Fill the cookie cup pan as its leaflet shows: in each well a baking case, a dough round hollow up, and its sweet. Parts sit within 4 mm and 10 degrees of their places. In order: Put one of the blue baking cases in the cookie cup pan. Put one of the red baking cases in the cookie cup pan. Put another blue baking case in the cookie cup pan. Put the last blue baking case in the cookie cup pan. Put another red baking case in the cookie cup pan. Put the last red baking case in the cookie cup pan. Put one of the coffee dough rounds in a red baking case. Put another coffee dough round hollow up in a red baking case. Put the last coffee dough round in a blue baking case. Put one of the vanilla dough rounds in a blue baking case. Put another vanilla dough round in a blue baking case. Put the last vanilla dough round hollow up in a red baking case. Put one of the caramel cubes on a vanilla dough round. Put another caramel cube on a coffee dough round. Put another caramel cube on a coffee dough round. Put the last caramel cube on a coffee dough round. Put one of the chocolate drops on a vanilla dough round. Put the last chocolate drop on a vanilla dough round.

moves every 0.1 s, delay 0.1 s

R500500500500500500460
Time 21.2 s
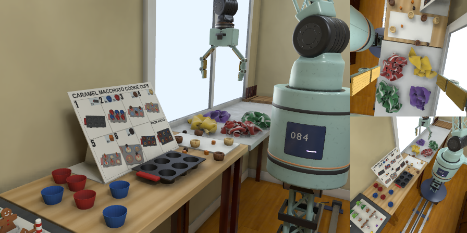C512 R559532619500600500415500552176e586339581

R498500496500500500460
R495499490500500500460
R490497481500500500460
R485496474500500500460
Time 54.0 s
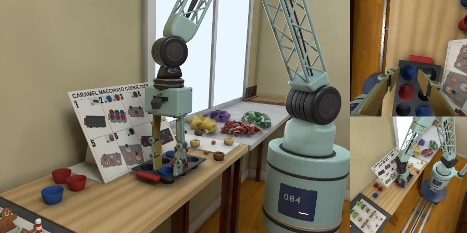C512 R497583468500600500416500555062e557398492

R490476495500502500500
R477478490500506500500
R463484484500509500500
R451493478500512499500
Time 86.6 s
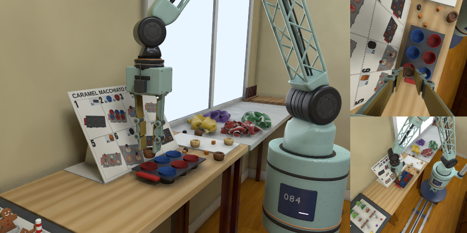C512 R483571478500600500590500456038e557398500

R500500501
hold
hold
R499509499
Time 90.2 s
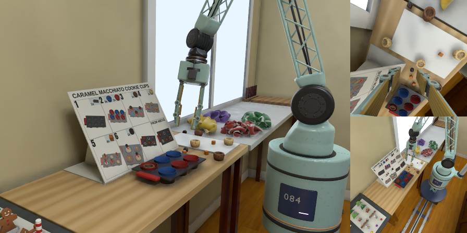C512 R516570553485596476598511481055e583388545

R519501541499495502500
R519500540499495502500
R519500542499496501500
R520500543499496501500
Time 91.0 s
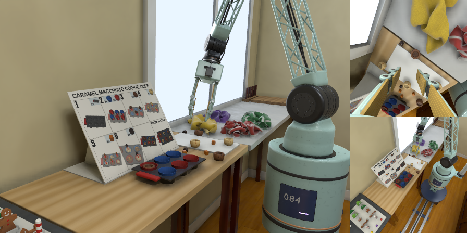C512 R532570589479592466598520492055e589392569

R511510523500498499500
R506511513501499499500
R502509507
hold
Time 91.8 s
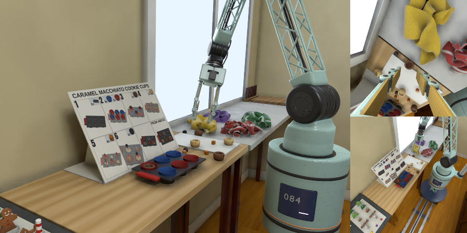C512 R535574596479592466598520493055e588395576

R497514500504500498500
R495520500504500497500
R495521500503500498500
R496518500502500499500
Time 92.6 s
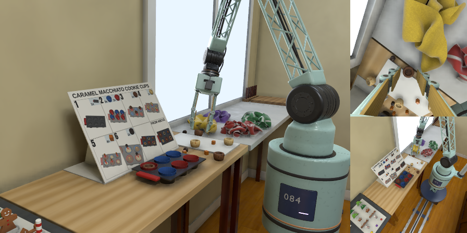C512 R533586596483594471599516495055e579399581

hold
R500499500500500500480
hold
hold
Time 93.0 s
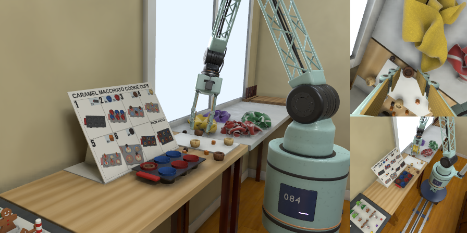C512 R533586596483594471598516495055e579399581

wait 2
R500501500500500500497
hold
R500501500500500500497
hold
R500497500
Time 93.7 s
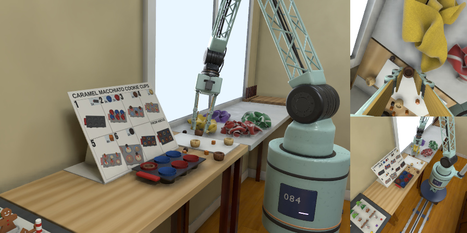C512 R533586596483594471598517495037e579399581

R501490500
R503481499
R505473499501500500500
R504468492
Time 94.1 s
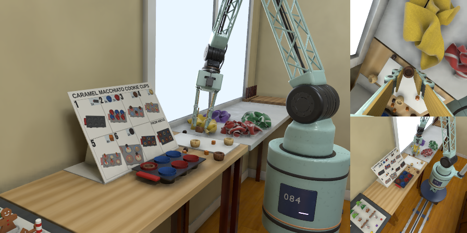C512 R534578596482594472598517495037e585395575

R501466482501499499500
R495473468502499498500
R490483455503499498500
R487492449503499498500
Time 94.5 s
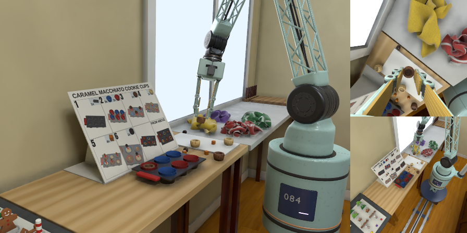C512 R533567583485596476599515496037e592388557

R487496450502498498500
R487499453502498499500
R488500455501499499500
R489500457501499499500
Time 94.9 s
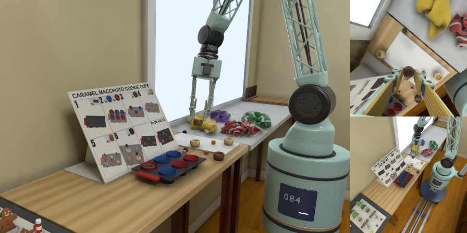C512 R528566563489598482599511499037e593385543

R488500459501499499500
R489500458501499499500
R489500459500498499500
R489500459500498500500
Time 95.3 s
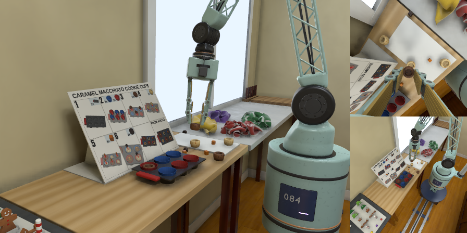C512 R523566545492599487600508501037e592384534

R489500460501499500500
R489500459501499499500
R489500459500499498500
R489501458500498498500
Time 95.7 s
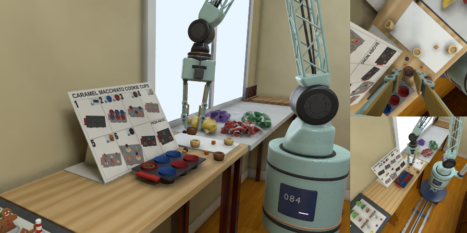C512 R519566528494600492600506503037e590384526

R488501457500498499500
R488501456500499499500
R488500455500499499500
R487500453500499499500
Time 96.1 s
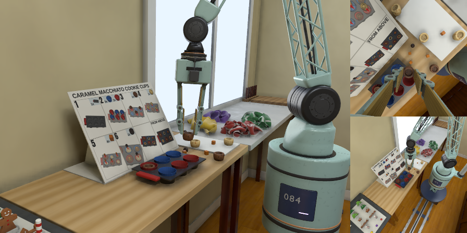C512 R514566509497600497600503505037e585385517

R487502453500499498500
R487504453500499498500
R489506459499499499500
R491508466499499499500
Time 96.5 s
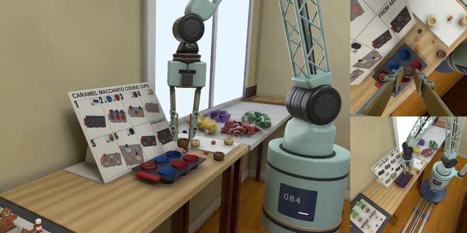C512 R509567490499600501600501506037e578388507

R493510477
R496511486
R499508494
R499504498498500500500
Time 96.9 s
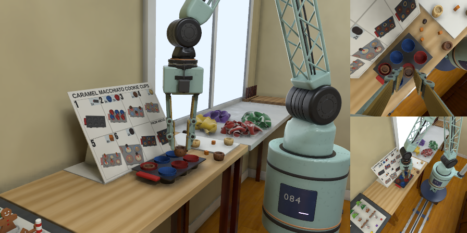C512 R507571483500600501600500507037e573390503

hold
hold
R501501500
R501508500
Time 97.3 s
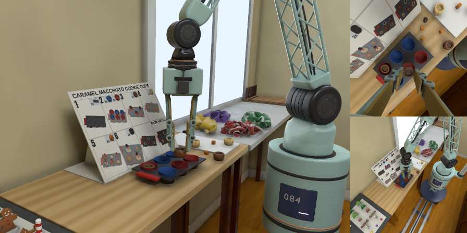C512 R507572483500600500600500507037e572390503

R500516501
R499521501
R500519500
R500515500
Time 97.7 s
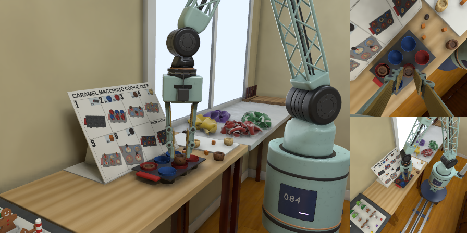C512 R507579483501600500600500507037e565394501

R500510500
R501505500
R501503500500500500510
R500501500
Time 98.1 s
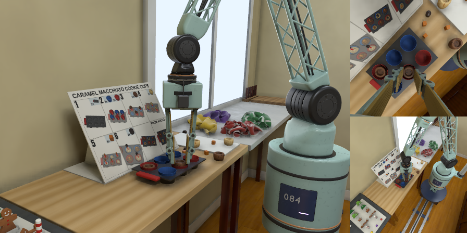C512 R507582483500600500600500507037e562395500

hold
hold
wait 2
R500494500
R500487500500500500508
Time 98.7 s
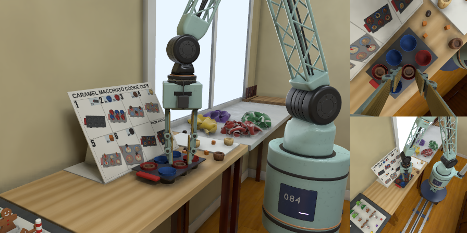C512 R507582483500600500600500507047e563394500

R500479500
R500476500
R500479500
R500486500
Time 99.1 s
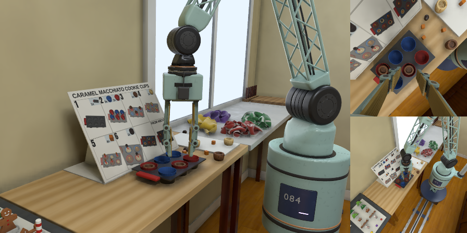C512 R507573483500600500600500507055e572391503

R500493500
hold
hold
hold
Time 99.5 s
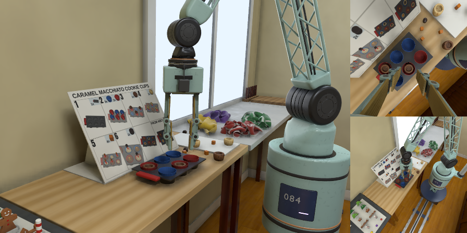C512 R507571483500600500600500507055e573390504

hold
B494500500
B485500500
B473500500
B463500500
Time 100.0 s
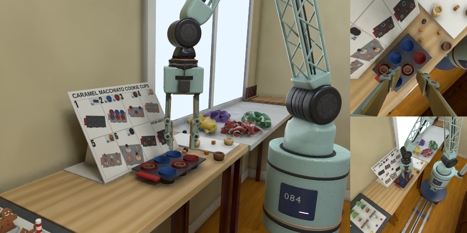C512 R509571486501600500600499507055e576390508

B454500500
B447500500
B442500500
B439500500
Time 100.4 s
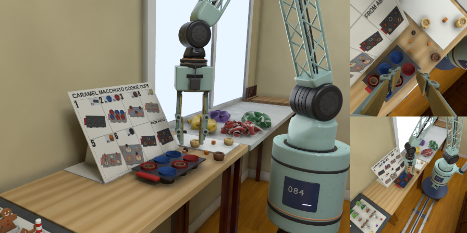C512 R520571504501600500600499507055e587390527

B437500500
B438500500
B440500501
B445500501
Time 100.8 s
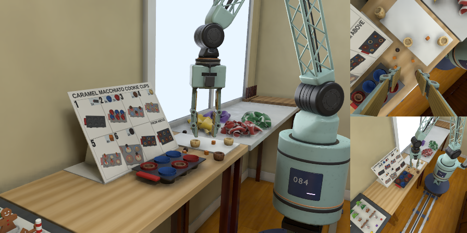C512 R534571527500600500600500507055e601390550

B451500500
B459500500
B469500500
B479501500
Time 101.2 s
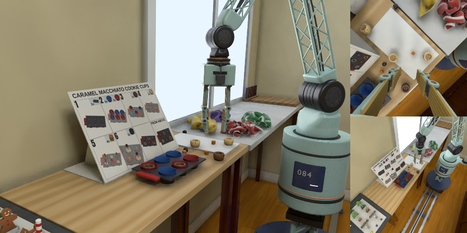C512 R545570544500600500600500507055e611390566

B490500500
hold
hold
hold
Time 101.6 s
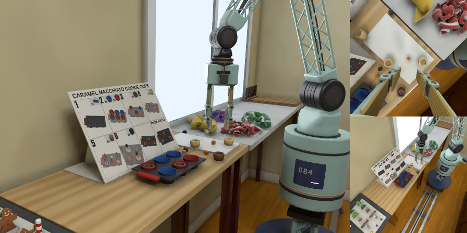C512 R547571547500600500600500507055e612390568

hold
hold
hold
hold
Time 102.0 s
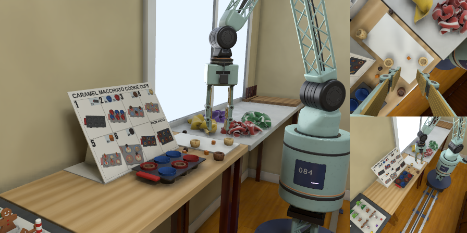C512 R547571547500600500600500507055e612390568

R499501493
R499502485
R498503475
R497503467
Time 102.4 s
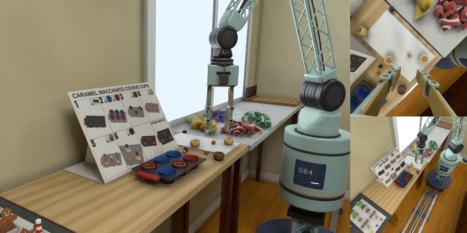C512 R546571541500600500600500507055e611391565

R496505459
R496506456
R496507459
R497508467
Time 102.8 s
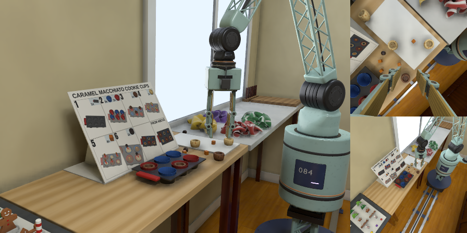C512 R545574524500600502600499507055e607394554

R498508478
R499508487
R500505494
hold
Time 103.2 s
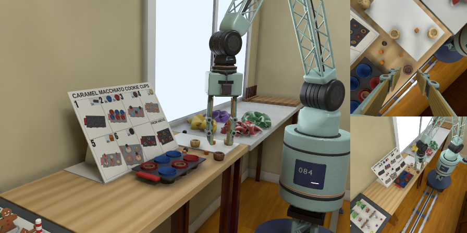C512 R545577517500600501600499507055e604396550

R500500500
hold
R500501500
R500507501
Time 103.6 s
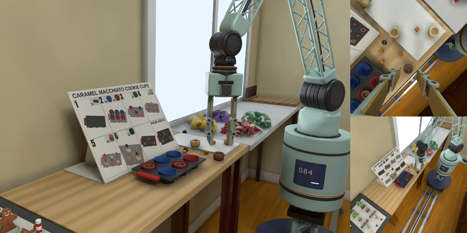C512 R545577517500600500600500507055e604396550

R500515501
R499518500
R499516500
R500512500
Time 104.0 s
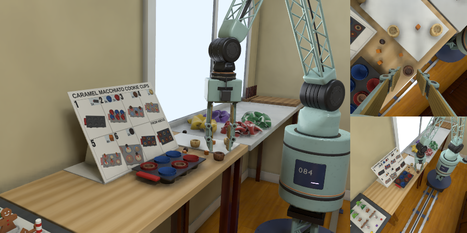C512 R544584517501600500600499507055e599399547

R500510500
R500506500
hold
R500500500
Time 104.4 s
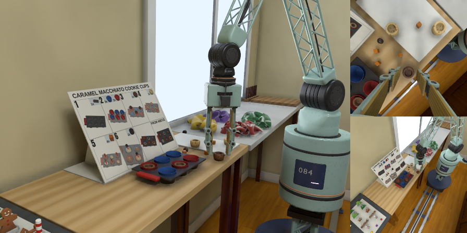C512 R545587517501600500600499507055e597401546

hold
hold
R500500500500500500480
hold
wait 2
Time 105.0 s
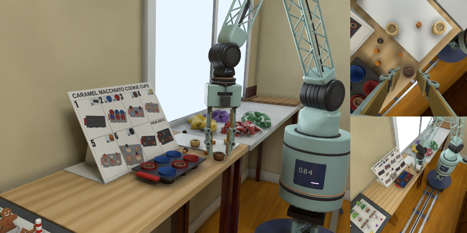C512 R544587517500600500600500507046e597401546

hold
R500500500500500500494
R500496500
R500489500
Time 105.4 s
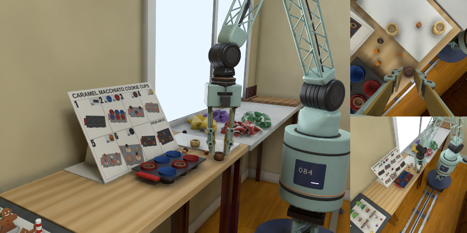C512 R545586517500600500600500507038e598400547

R499480500
R498471500
R489467498
R476467495
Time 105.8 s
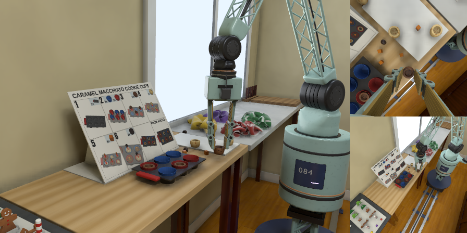C512 R544576517500600500600500507038e605396551

R458475492
R444486489
R439497488
R443502489
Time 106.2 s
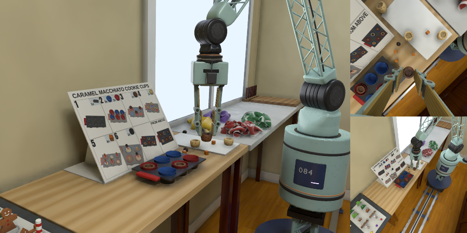C512 R525567513502600500600498507038e596400550

R451504491
R460507492
R472510494
R482511497
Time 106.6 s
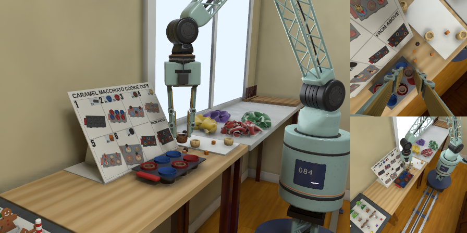C512 R506569508502600500600498507038e584408546

R491509499
hold
R500501500
hold
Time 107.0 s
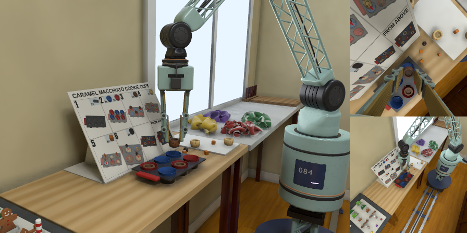C512 R502571508501600500600499507038e583409546

hold
R500509500
R499517500
R499521500
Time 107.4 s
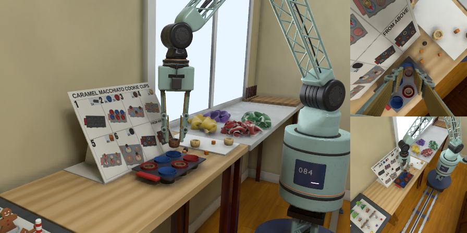C512 R502574508500600500600500507038e580411545

R500519500
R500515500
R500511500
R500506500
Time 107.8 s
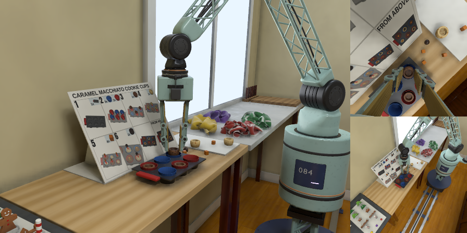C512 R502581508501600500600499507038e577413543

R500503500500500500514
R500500500500500500508
R500500500
hold
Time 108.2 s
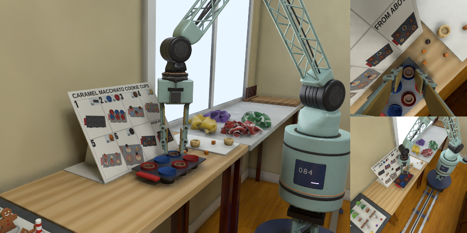C512 R502583508501600500600499507046e577414543

hold
hold
R500493500
R501486501500500500508
R504480507
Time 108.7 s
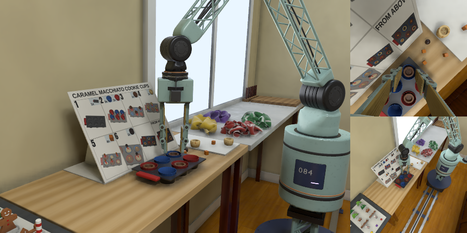C512 R502580508500600500600500507046e578412544

R508479515
R515482528
R523489539
R527495548
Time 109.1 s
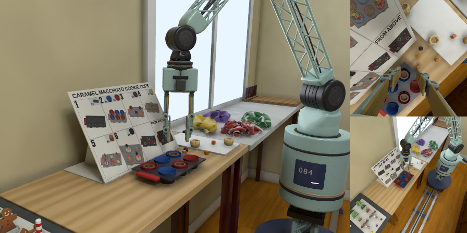C512 R508573519500600500600500507054e586405552

R529498552
R528501550
R525503543
R520505535
